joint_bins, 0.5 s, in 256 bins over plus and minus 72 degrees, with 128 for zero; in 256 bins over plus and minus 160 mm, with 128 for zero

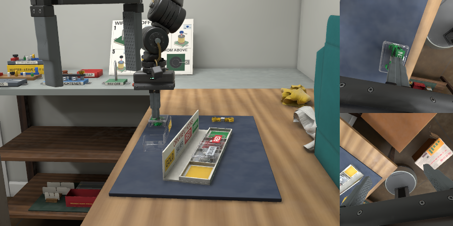R joints 43 -13 -12 68 -3 -113 20, 626 -83 1068, 0 0 -100, 0 -100 0, 110. L joints 50 62 -112 107 -35 -32 -113, 269 410 839, 0 0 -100, -82 -57 0, 0. Torso joints 946. Camera 987 -379 1138, -62 74 -27, 77 64 -2

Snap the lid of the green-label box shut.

127 128 128 130 128 127 128 255 135 131 125 135 123 127 134 93 128
